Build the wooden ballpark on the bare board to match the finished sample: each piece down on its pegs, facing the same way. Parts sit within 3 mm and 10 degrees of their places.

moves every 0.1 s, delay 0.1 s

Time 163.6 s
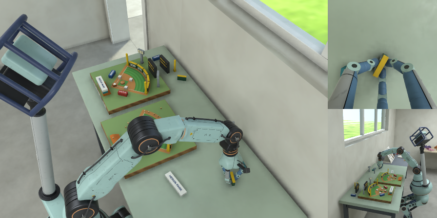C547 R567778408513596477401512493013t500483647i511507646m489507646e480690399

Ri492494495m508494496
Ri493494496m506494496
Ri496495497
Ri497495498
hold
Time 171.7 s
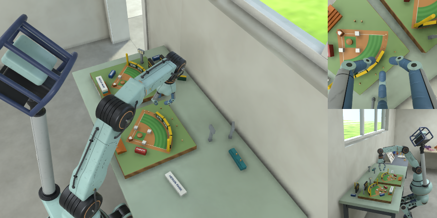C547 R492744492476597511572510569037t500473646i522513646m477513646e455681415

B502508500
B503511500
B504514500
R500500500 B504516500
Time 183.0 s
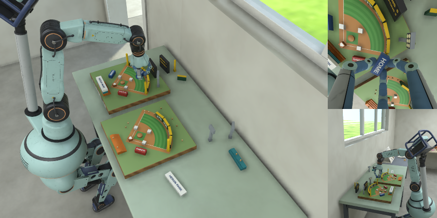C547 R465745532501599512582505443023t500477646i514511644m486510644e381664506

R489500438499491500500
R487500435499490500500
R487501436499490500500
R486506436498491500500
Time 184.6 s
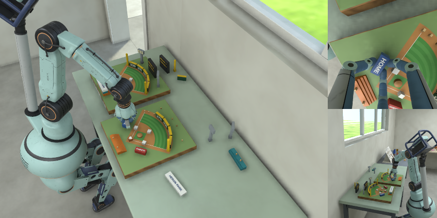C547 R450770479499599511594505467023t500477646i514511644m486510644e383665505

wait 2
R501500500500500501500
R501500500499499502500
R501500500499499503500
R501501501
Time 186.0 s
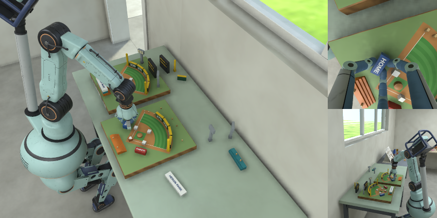C547 R451772479495599510594508468023t500477646i514511644m486510644e386665504

hold
hold
hold
Rt500503499i499498499m501498499
Rt500499500i500499500m501500500
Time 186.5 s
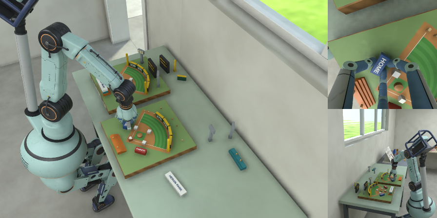C547 R451772479495599510594508468024t500476646i514511644m486511644e386665504

Rt500498500i502501500m498501500
Rt500496500i504502500m496502500
Rt500491500i511506501m488506501
Ri511505502m488505502
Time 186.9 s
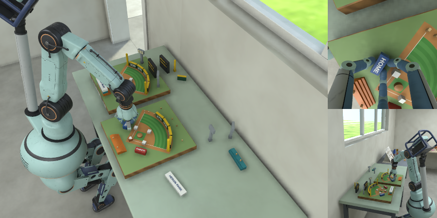C547 R451772479495599510594508468039t500469646i521514645m479514645e386665504

Rt500496500i509503502m490504502
Ri505501501
Ri503501501
Rm497501500
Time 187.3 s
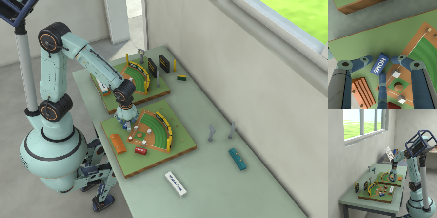C547 R451772479496599510594508468048t500467646i527516646m474516646e386665504

R500500500m496500500
Ri501500500m496500501
hold
R500498500m498501501
R500494500
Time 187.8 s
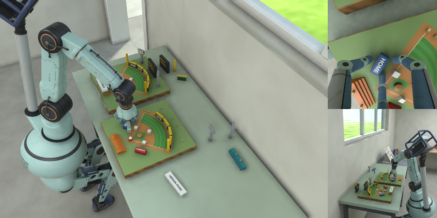C547 R451772479495599510594508468051t500467646i529516647m470517647e386665504

R502484502500498500500t500505500i496498500m504498500
R505471507500496499500
R513460517499492498500t500504500i496498500m505497500
R522454529498485497500t500502499i496498499m504498499
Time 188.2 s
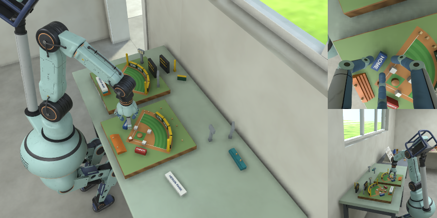C547 R454760483497600509596506474043t500471646i525515647m474515647e381664506

R530455539498480495500t500506498i492495497m508496497
R535462546498476494500t500501500i498499499m503499499
R537474550497474495500t500503500i496498499m505497499
R538487551497474495500t500498502i504502502m497502502
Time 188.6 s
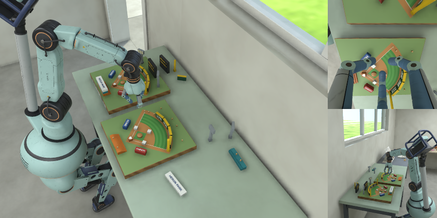C547 R466745499501600505600499503033t500474646i520512645m479512645e382664506

R539496552497473494500t500498501
R538500550496474494500
R537501550495474495500
R538502552495473496500
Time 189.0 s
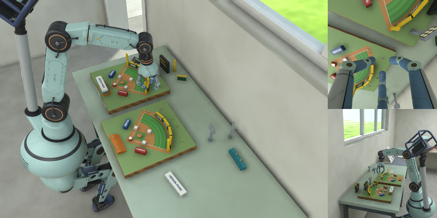C547 R482742521507600499591494541039t500473647i524514647m477514647e395668509

R538502551495474496500
R538501551495474496500
R539501551494474496500
R538502550493474496500
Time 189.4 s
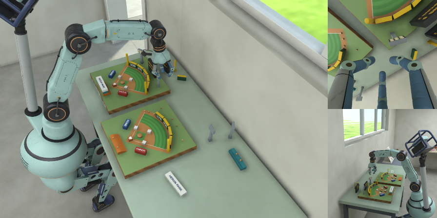C547 R498742543513599495568495573039t500472647i524514647m476514647e411678518

R538505551493474497500
R537509549493475497500
R533517543493478498500
R526526533494483498500
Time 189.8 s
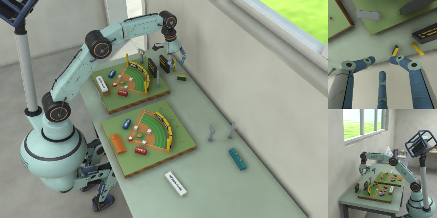C547 R514745564520598490536502593039t500472647i524514647m476514647e428698531

R517534522497488499500
R509539511499494499500
R504537503500498499500
R501531500
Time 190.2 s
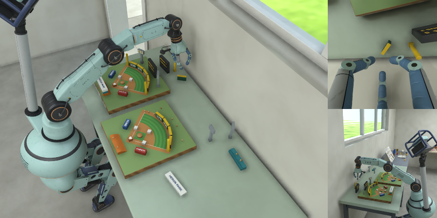C547 R521760572522597488522507597039t500472647i524514647m476514647e432706536

R500521500
R500511500
R500504500
hold
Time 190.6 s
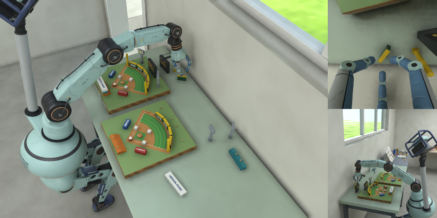C547 R521767572523597489522506597039t500472647i524514647m476514647e432706536

hold
hold
R500502500
R499505501
R499511501499500501500
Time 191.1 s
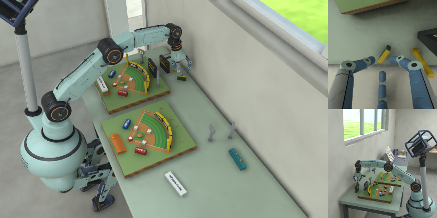C547 R521768572523597489522506597039t500472647i524514647m476514647e432706536

R499516501
R500520501
R500519500t500502500i499500500m501499500
R500513500t500504499i495497498m505497498
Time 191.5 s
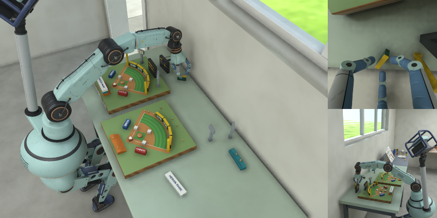C547 R521775572522597488522507597039t500472647i524514647m476514647e432708536

R500507500t500503500i497498500m503498500
R500503500t500503499i496498499m504497499
Rt500499500i501501500m499500500
Rt500503499i497498499m504498499
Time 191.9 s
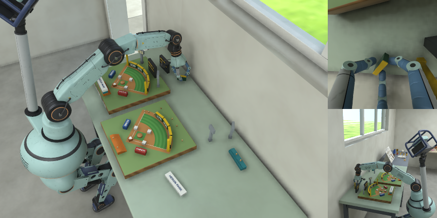C547 R521778572522597488522507597031t500476646i520512646m480511646e433708536

Rt500504501i497498501m503498501
Ri498499501
Rt500504501i497498501m503498501
Rt500505500i496498500m505498500
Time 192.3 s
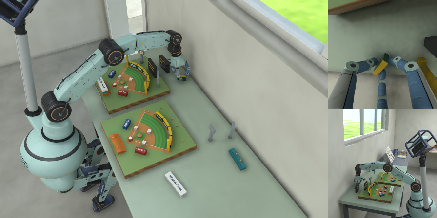C547 R521778572522597488522507597022t500481647i517510647m484509647e433708536

Rt500506500i496497500m505497500
Rt500504500i495497500m505497500
Rt500500499m500499499
Ri495496499
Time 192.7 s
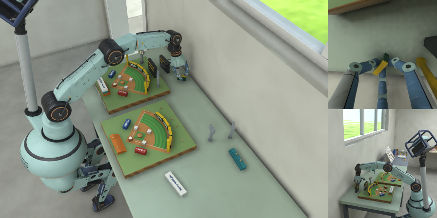C547 R521778572522597488522507597017t500482647i513508647m487508647e432708536

Ri494496499
hold
Rt500504499i498498499m503498499
Rt500508497i495496496m507496497
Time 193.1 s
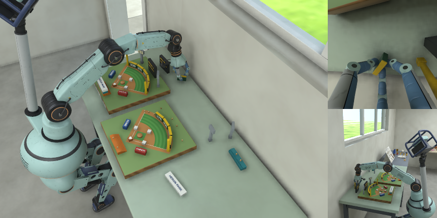C547 R521778572522597488522507597014t500482647i509507647m487508646e433708536

Rt500510496i493494495m510494496
Rm507495496
Ri493494495m506495496
Ri494494496
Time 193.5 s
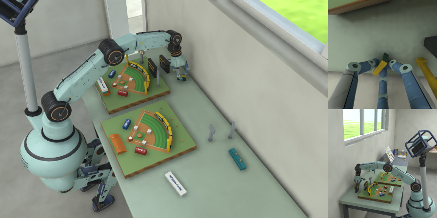C547 R521778572522597488522507597008t500483647i506507645m493507644e433708536

Rm504495497
hold
R500496500
R500490500
R499477500500501500500
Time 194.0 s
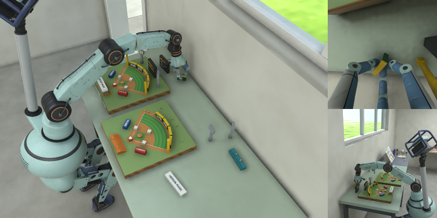C547 R521776572522597488522507597008t500483647i506506645m493506644e432707536

R498465498501503500500
R496459492503510500500
R493459486505518500500
R489469478508527501500
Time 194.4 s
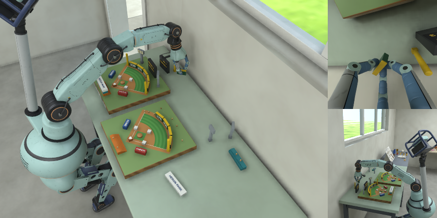C547 R519762570521597489532504595008t500483647i506506645m493506644e430703534

R485481472510535501500
R483493469510539501500
R482498468510542502500
R482500468510542503500
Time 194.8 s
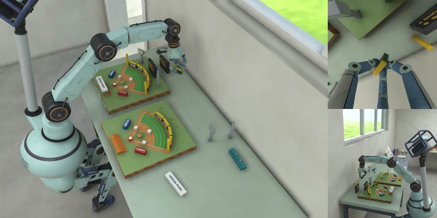C547 R512755557514599494580492559008t500483647i506506645m493506644e424690525

R483499468509542504500
R483499469507541505500
R483500469507542505500
R483500468506542505500
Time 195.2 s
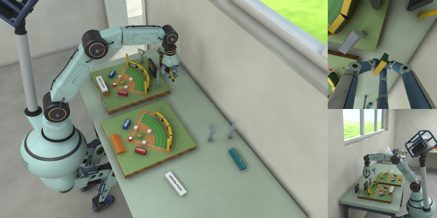C547 R505755545507600499599493508008t500483647i506506645m493506644e418682517

R483500468505542506500
R482500468504542507500
R483500469504541507500
R483499469503541508500
